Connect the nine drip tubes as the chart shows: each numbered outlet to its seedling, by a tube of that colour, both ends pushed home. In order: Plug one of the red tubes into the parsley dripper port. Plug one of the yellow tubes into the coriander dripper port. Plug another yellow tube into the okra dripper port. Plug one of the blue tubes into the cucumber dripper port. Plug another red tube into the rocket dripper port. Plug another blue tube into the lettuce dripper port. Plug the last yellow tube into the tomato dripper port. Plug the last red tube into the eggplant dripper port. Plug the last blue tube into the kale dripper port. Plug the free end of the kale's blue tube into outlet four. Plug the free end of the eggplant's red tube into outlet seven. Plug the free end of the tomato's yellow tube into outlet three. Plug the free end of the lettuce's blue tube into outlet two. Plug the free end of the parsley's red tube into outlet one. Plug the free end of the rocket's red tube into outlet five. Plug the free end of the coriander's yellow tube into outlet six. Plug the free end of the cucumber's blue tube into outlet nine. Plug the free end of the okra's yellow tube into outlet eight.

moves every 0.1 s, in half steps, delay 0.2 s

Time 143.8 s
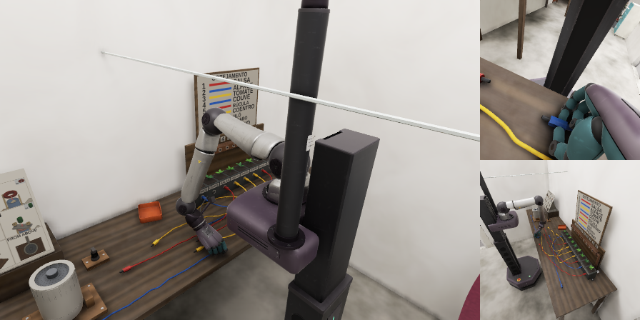C526 R484714476522595521570500428002t518534606i518558608m507544568r490541561l479540555e479585498

Rm500500497r500501497l500501498
hold
hold
R502482502m500501499r500501499l500501499
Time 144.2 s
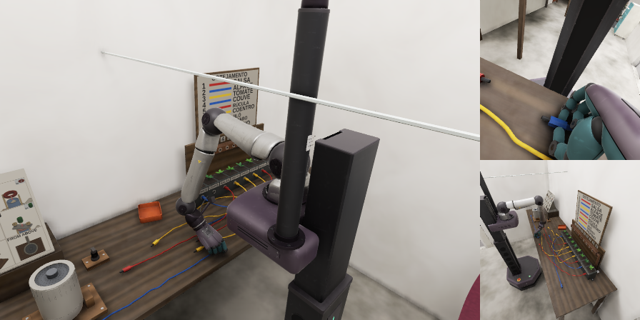C526 R483714476522595521570500428002t517534606i519558608m507544565r490541558l479541552e479585498

R506462503502494500500
R518442518502482500500
R533432535502466500500
R554436561504452498500
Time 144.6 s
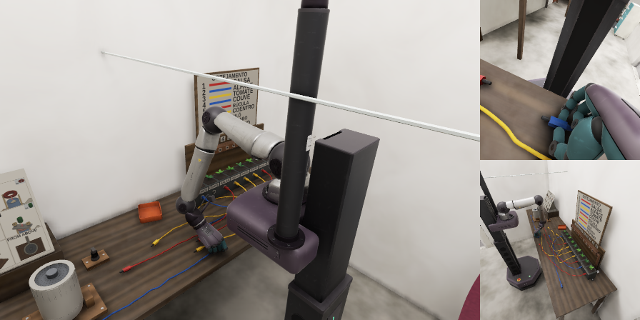C526 R484711476522595522571500430003t517534606i519558608m507545563r490542556l478542551e479580498

R570446584504442498500
R579460599504438496500e509444487
R582468607504438496500t502512494i502488493r499501499
R575474614506436497500t502514492i503486491
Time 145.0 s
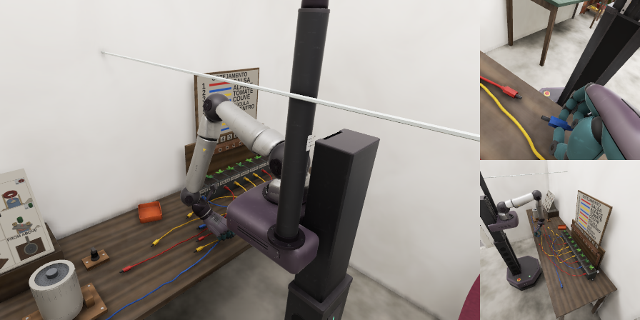C526 R493700488515595529588501452003t517534606i519558608m507545563r490542556l478542551e482568496

R565476618506434497500t503517491i504484490
R542478627506432499500t503519489i504483489
R518480631506430499500t503521487i504481487
R488486632506432499500i505480486
